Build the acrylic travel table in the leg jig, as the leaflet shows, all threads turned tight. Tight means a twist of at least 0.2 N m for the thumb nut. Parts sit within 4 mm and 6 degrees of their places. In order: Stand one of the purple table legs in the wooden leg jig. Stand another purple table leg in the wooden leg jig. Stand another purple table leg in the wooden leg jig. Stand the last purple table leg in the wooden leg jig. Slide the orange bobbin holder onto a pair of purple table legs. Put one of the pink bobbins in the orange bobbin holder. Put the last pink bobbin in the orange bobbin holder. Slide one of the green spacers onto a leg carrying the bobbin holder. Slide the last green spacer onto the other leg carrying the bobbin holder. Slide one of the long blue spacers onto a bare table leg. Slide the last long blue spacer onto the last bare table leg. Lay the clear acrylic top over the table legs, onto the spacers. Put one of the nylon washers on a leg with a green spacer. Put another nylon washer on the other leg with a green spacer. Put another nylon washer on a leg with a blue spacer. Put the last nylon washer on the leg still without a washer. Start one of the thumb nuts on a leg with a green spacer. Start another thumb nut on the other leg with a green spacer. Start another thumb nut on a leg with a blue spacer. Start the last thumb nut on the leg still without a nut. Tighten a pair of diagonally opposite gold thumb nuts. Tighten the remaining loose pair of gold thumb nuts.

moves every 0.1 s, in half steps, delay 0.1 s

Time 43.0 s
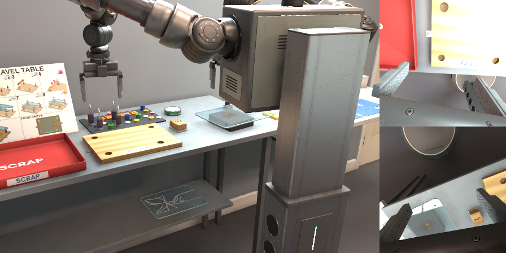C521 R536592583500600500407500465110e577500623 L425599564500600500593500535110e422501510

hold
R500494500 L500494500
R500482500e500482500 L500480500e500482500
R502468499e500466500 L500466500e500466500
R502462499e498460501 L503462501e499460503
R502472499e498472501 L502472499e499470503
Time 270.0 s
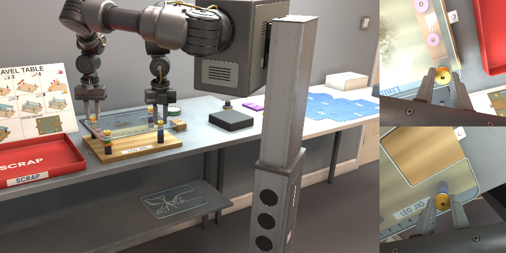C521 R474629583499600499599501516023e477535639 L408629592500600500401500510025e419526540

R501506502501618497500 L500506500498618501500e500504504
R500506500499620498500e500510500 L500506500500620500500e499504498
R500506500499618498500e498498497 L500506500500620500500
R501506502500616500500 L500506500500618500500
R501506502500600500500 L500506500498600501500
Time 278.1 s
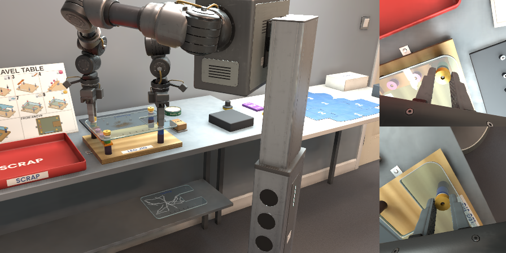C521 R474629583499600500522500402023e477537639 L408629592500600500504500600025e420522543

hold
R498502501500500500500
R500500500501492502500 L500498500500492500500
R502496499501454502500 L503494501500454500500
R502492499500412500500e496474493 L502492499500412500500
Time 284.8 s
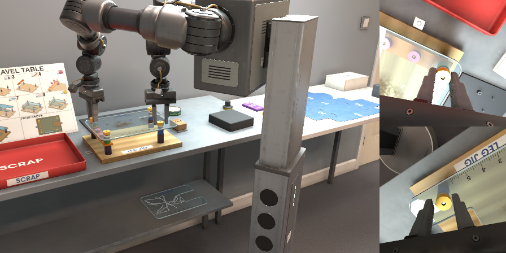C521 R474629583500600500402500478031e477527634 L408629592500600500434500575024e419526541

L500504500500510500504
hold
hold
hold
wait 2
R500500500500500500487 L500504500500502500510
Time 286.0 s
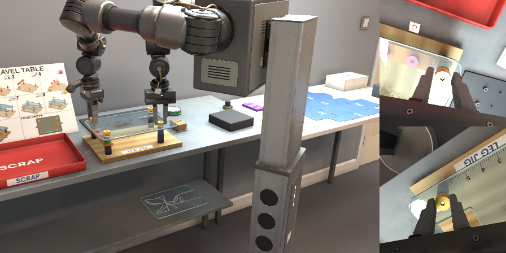C521 R474629583500600500402500478023e477527634 L408630592500600499442500582031e419527542

R500508500500590500500 L500492500
R500508500500616500500
R500508500500624500500
R500508500500626500500
R500508500500626500500
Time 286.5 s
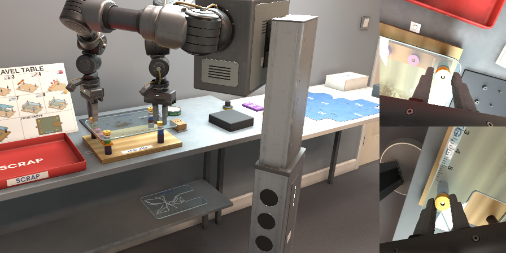C521 R474629583501600500418501557023e477533637 L409629592500600500442500582031e419526541

R500508500500624500500
R500508500500624500500e502516506
R500508500500626500500e498500497
R500508500500624500500e500502500
R500508500502624499500e501514502
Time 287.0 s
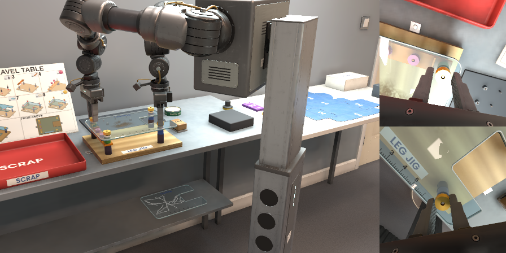C521 R474629583500600499500501600023e477535638 L409629592500600499442500582031e419526541

R500508500502624499500e500502496 Le499500498
R501508502500624500500e500502500
R501508502500626500500e500510500
R501508502500624500500e500504500
R501508502499622498500e497500495
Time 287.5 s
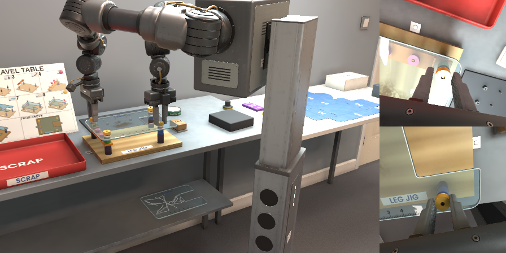C521 R474629583499600499592501538023e477536638 L408629592500600500442500582031e419526541

R501506502500608500500
R501504502500586500500
R500502500500550500491
hold
R500502500500504500504
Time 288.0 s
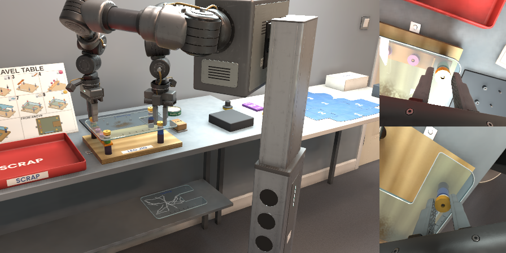C521 R474630583499600500595501470024e477537639 L408629592500600499442500582031e419526541

hold
R500502500500500500500
hold
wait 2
R500502500500520500500e497484492
R500502500500540500500e496482491
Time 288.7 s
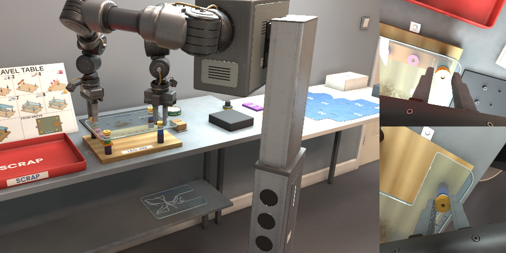C521 R474630583500600500594500465024e477536638 L408629592500600499442500582031e419526541

R500502500500546500500
R499502498500538500500
R500502500500522500500
R500500500500510500500
hold
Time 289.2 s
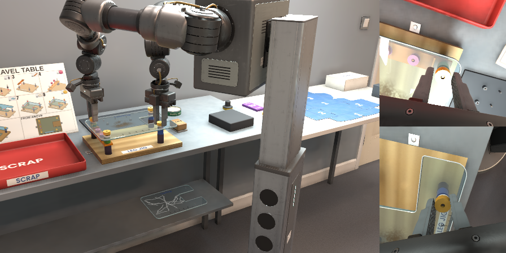C521 R474630583500600500582500443025e477536638 L408629592500600499442500582031e419526541

hold
R500500500500502500510
R500500500500502500507
hold
hold
L500500500500474500500
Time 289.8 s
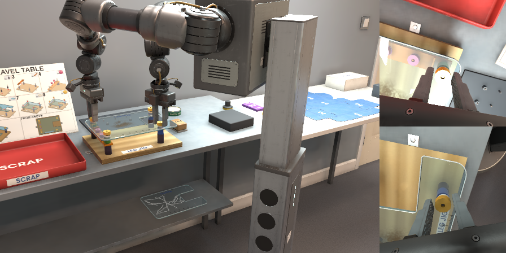C521 R474630583500600500581500442031e477536638 L408629592500600499442500582031e419526541

L500500500500430500500
L500500500500396500500
L500500500500382500500
L501500502500378500500
L501500502501380502500
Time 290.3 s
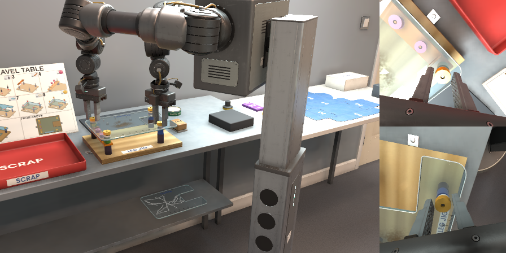C521 R474630583500600500581500442031e477536638 L408629592501600500403501523031e418532539

L500500500501380502500
L500500500500380500500e497522492
L500500500500380500500e499510498
L501500502500380500500e502500499
L502500499500390500500e499500498
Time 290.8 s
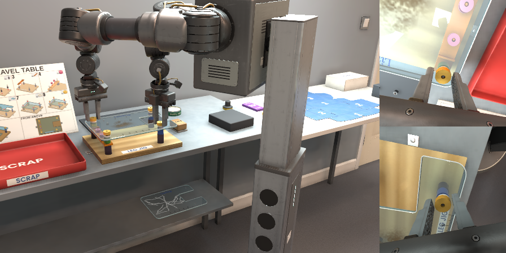C521 R474630583500600500581500442031e477536638 L408629592500600500432500427031e417536537

L500498500500408500500
R500500500 L500500500500436500500e499498503
L500502500500468500500
hold
hold
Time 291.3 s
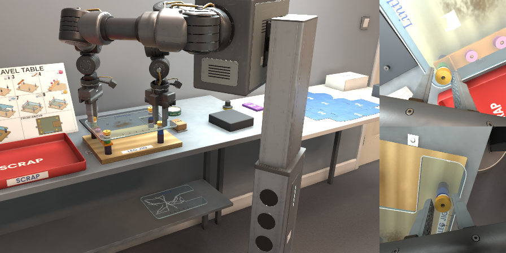C521 R474630583500600500581500442031e477536638 L408629592500600500483500401031e417536537

hold
R500478500
R494458502498500501481
R480458506496506505500
R464474511493514507500
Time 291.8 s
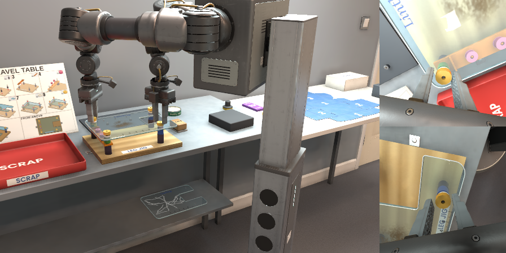C521 R473626583499600500581500442031e477533639 L408629592500600500483500401031e417536537

R441490519489520512500
R422500526486526516500e514504548
R403506531484536522500e516516554 L500500500
R391508534479546530500e521526558 Le500498500
R386510537479550535500
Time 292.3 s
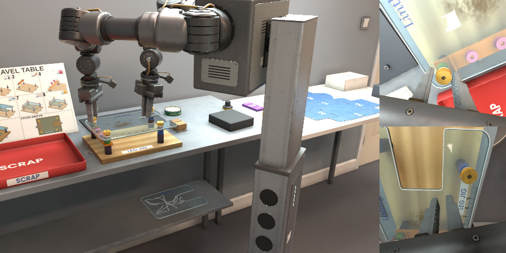C521 R457623588487599491568502427012e480532649 L408629592500600500483500401031e417536537

R387510539482548535500
R397508535488542534500
R412508530492536529500
R440512522495526522500e503520501
R467516512497514514500e502516499
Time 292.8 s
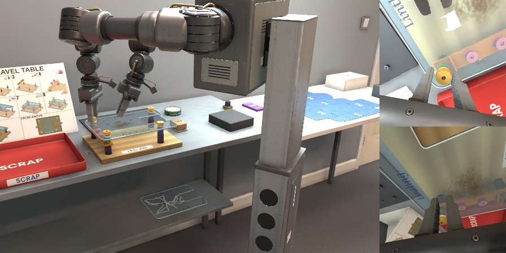C521 R431626597457589489535505406012e484541657 L408629592500600500483500401031e417536537

R486522504e502520499
R496526500499502503500
R497526499
R497524499
R496526498
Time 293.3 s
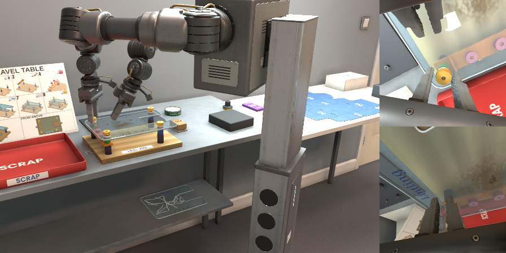C521 R426629598450586491528506404012e484545657 L409629592500600500483500401031e417536537

hold
hold
R497526499
hold
L496502500500500500488
